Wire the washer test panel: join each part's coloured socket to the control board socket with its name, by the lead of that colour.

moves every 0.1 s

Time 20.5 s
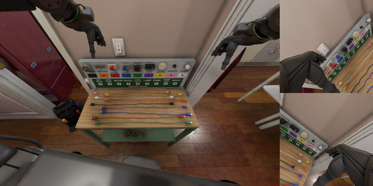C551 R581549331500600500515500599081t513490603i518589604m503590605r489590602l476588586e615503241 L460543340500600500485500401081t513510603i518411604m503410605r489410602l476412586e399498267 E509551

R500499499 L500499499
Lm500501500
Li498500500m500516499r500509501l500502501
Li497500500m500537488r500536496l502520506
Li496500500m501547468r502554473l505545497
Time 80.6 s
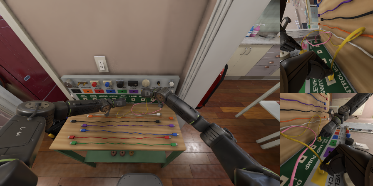C545 R512622370500564577400500501000t515531605i515544606m506538553r492535547l481535542e583601285 L468647369500564577400499501000t518466605i514454606m506463553r492466548l482466544e407574293 E500545

L496502498
L496502499
L498502501
L500503505
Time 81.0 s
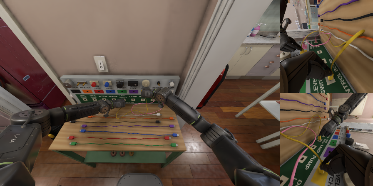C545 R512622369500564577400500501000t515531605i515544606m506538553r492535547l481535542e584601283 L467646367501564577400499501000t514467605i514454606m506463553r492466548l482466544e404578287 E500545

L500503509
L500504512
L499503516
L499504518
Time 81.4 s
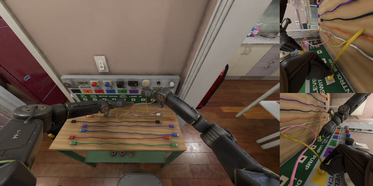C545 R513622370500564577400500501000t515531605i515544606m506538553r492535547l481535542e584601284 L467647368501564577400500502000t515467605i514454606m506463553r492466548l482466544e406574292 E500545

L499503519
L499503519
hold
hold
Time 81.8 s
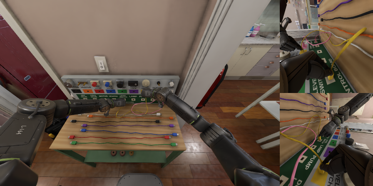C544 R512622371500564577400500501000t515531605i515544606m506538553r492535547l481535542e583601285 L467647370501564576400500502000t516466605i515454606m506463553r492466548l482466544e409571296 E500545

hold
hold
hold
L501506507t501469483i505532481r500499500l500499500
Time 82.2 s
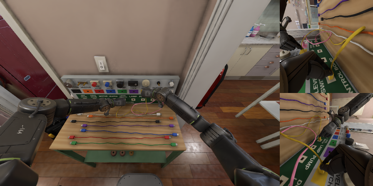C544 R512622370500564577400500501000t515531605i515544606m506538553r492535547l481535542e583601285 L467646371501564577400500502000t516467605i514454606m506463553r492466548l482466544e409570296 E500545

L503505500t499483492i502518491m500501503r500500502l500500502
L504505494t497501498i499499498m500502506r500501505l500501503
L501505491t497507499i499492499m500500506l501502506
L499503492t499506499i498489500m500500505
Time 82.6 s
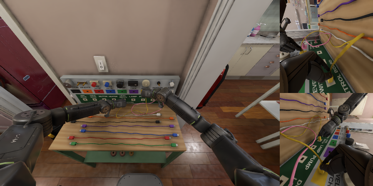C545 R512622369500564577400500501000t515530605i515544606m506538553r492535547l481535542e584601283 L468647367501564577400500501001t512471604i514452605m506464559r492467552l482467548e405579288 E500545

L497502496t500506500i498491501m500499504r500500502
L499503500t500503500i499497500m500500502r500500502e496510491
Li499500500m500500502e498506495
Lt501499500
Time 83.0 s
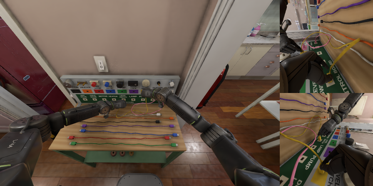C545 R512622369500564577400500501000t515530605i515544606m506538553r492535547l481535542e584600283 L468647365501564577400499501008t512476604i513446605m506464562r492467555l482468550e403583284 E500545

Lt500499500r500500501
hold
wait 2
L503504506499500499500t500498500i500502500e504490509
L501505510t500495500i500504500e508480517
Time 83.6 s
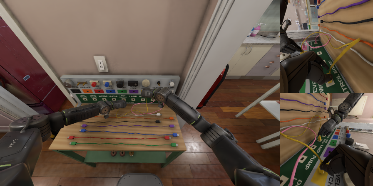C545 R513622369501564577400500501000t515530605i515544606m506538553r492535547l481535542e584601283 L468647366501564577400500501006t513474604i513447605m506464563r492467555l482468550e403583284 E500545

L500504511e508479517
Lt500496500i500505500e505485512
L499503507t500496500i500505500
Lt500496500i501505500
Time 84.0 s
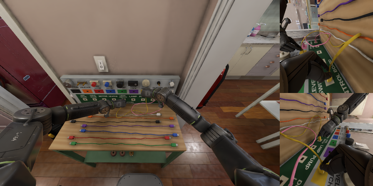C545 R512622369500564577400500501000t515530605i515544606m506538553r492535547l481535542e584601283 L468647367501564577400500501000t513469604i513453606m506464563r492467555l482468550e405577289 E500545

L500503505t500496500i501505500e502496503
L500503505t500499500e502497503
L501503508t500491497i501509497m500500499r500500499e506492508
L501504512t500490497i501510496m500500498l500499499e511487513
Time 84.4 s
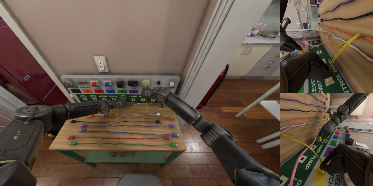C545 R512622369500564577400500501000t515530605i515544606m506538553r492535547l481535542e584601283 L468648368501564577400501501000t513468605i514455606m506464562r492467555l482468550e406576291 E500545

L500504514r500499498e514483516
L500504517i502510497m500500498l500500498
L500504519t500488496i502511496m500500498r500499498l500500498
L500504520t499487496i502512496m500500498
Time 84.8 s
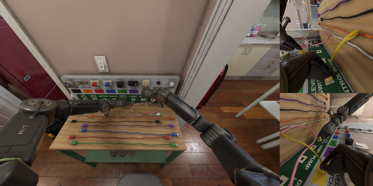C544 R513622370500564577400500501000t515531605i515544606m506538553r492535547l481535542e583601285 L468648370502565576400501502000t516468605i514455606m506463560r492466553l482467548e409571296 E500545

L500505520t499486495i502513495m500500498
L499505520500499501500t499484494i502514494r500500499
Lt498483494i502515494m500500499l500499499
Lt497482493i500516492m500500499r500500499
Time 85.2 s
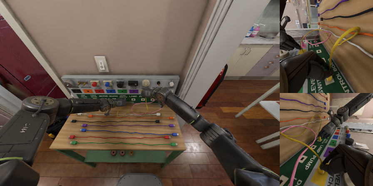C544 R513622371500564577400500501000t515531605i515544606m506538553r492535547l481535542e583600286 L468648371501565576400500502000t517468605i515456606m506463558r492466552l482466547e411570298 E500545

L500505518t497481493i500517492r500500499
Lt498479491i503516492m500500499l500500499
hold
R503506509t501530485i505471483m500499501l500499501 L497503515t497480492i502514493
